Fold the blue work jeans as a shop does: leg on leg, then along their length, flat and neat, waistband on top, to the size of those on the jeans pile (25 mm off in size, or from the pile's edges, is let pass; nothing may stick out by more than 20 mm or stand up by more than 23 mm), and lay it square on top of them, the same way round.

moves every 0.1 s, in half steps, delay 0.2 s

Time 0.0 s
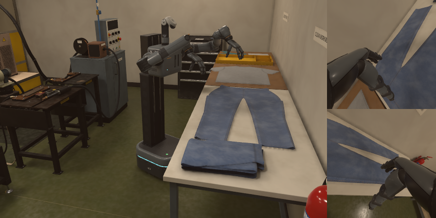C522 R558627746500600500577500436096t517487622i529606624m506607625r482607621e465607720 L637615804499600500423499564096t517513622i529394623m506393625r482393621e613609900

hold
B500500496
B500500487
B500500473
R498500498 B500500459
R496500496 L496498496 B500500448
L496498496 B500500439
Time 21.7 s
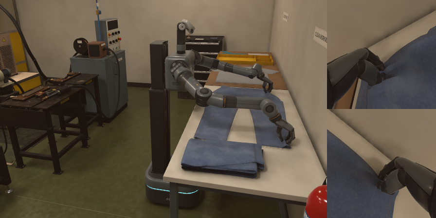C522 R661688593500600500596500473000t518543620i525558623m506561623r486559621e554636629 L711689801500600500400500492000t517458620i524442623m506439623r486441621e605636840

R496502500t503521490i499485495m500494498r500498500 L494502500t504480490i499514494m500506498
R494502500t503521489i499484494r500498500 L496502500t504480489i499516493m500506498r500502500
R494502500t503523488i499483493m500494497r500498500 L496502500t504480489i499517493m500507498r500502500
R496504502i499482493m500493498r500498500 L496502500t504481490r500502500
L496502500t504484492i499516494r500502500
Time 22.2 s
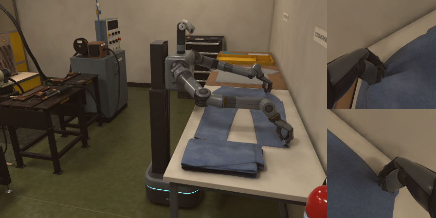C522 R660687593500600500596500473000t517545620i525558624m506558623r487557621e553636628 L709689801500600500400500492000t516451617i524443623m506442622r487443621e604636841

R498502500t504523487m500493497r500498500 Lt504483492m500507498
Rt504524487i498481492m500492497 Li499516493m500507497r500502500
L500504500t505482491i499517493m500508497r500502500
Lt505481490r500503500
Rt504525487r500499500 Lm500508497
Lt505480489i499518492m500508497
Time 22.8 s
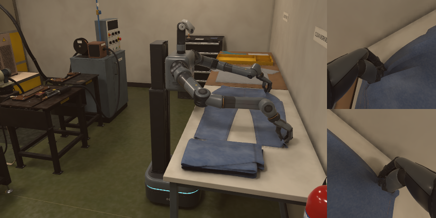C522 R660687593500600500596500473000t517545621i524558624m506557624r487554621e552636628 L709688801500600500400500492000t516451619i524445624m506444623r487447622e604636841

Lr500502499
Lm500509496
Rm500492496 Lt505479489
Ri498480492 L500504500i499518492
R500494500 L498494500
R498484500r500499500 L498486500t505479488i498519491r500501500
R498476500t504526486 L498478500t505478488m500509496
R498472500m500491496 L498474500r500501500
R498470500 L498474500
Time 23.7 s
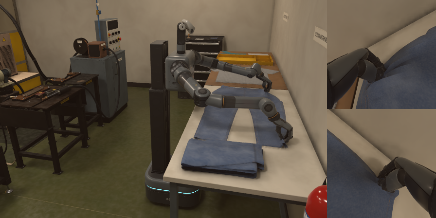C522 R660685593499600500596501473000t517546621i524558625m506557624r487553621e551635628 L709687801500600500400500492000t515449619i524446624m506446623r487449621e604635842

R500472500 L498474500r500501500
R500474500 L498476502
R498476500r500499500 L498476502r500499500
R496476500 L498476500
R498476500 L498478500t505483491i499517493m500507497
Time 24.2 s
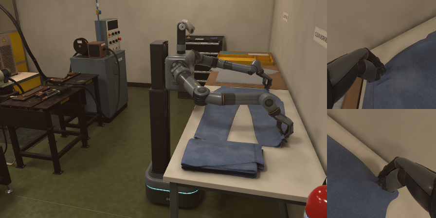C522 R659678593500600500596500473000t517546621i524558625m506557624r487553621e551632626 L708680802500600500400500492000t515448619i524446624m506446624r487450621e604632843

R500484500 L498488500t503491494i499512495m500504498
L500496500t502498498i499507498m500502500
Lt501505501i500503500m500500501
Lt500509502i500500501m500498501
Lm500497501
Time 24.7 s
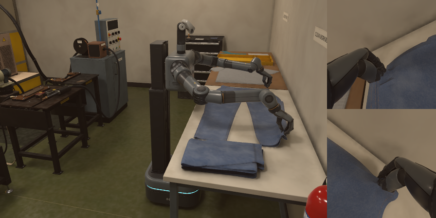C522 R659674594500600500596500473000t517546621i524558625m506557624r487552621e550631626 L708676801500600500400500492000t516451619i524446625m506446624r487449621e604631844

L500498498t500508502i500498500m500497501r500498500
L502500496t500508502i501494501m500497501r500495500
L504500494500498500500t500512501i501491500m500493500r499492500
L504500494t500507501i500495500m500497500
L504500494500498498500t501508501i501493500m500493500r499491500
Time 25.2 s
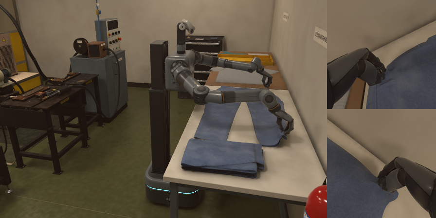C522 R659674593500600500596500473000t517546621i524558625m506557624r487552621e550631626 L708676801500600500400500492004t515463622i524441626m506442626r487445621e604632843

L502502494t501503501i500497500m500497500r500494500
L502502494t501508500i501493499m500492499r499491500
L502502494500498500500t500502500i500499499m500498499r500497500
L504502496t500506501i501494500m500494500r499494500
L504504496t500502501i500498500m500498500r500497500
